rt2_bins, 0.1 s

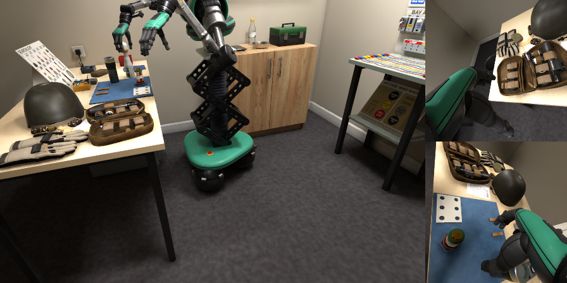R 499 -39 968, 1 1 -100, 57 82 1, 78, tips 15 0 124, 24 93 125, 6 93 125, -10 40 66, -22 39 59. L 345 478 1031, 0 1 -100, -85 -53 -1, 96, tips 15 12 123, 21 -106 124, 4 -106 125, -12 -107 122, -28 -104 102. Base. Camera 377 1552 1207, -19 -84 -51, -97 25 -5

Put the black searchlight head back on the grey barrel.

0 141 117 128 128 128 134 47 128 128 128 128 128 128 128 128 128 128 128 128 128 128 128 128 128 128 128 128 128 0 128 128 128 128 128 128 128 128 128 128 128 128 128 128 128 128 128 128
